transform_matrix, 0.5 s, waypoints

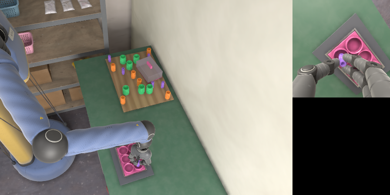R 595 -744 943, -4 4 -100, -67 74 6, 4, tips 0 -14 176, 15 12 178, -15 12 178. Camera 334 -1280 2363, 26 53 -81, 92 -38 5
matrix: -0.739 -0.672 -0.045 0.595 -0.673 0.738 0.040 -0.744 0.006 0.059 -0.998 0.943; gripper: 0.004; thumb: 0.000 -0.014 0.176; index: 0.015 0.012 0.178; middle: -0.015 0.012 0.178

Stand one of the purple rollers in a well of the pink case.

matrix: -0.735 -0.676 -0.046 0.595 -0.678 0.734 0.041 -0.745 0.006 0.062 -0.998 0.943; gripper: 0.008; thumb: 0.000 -0.017 0.176; index: 0.015 0.015 0.178; middle: -0.015 0.014 0.178
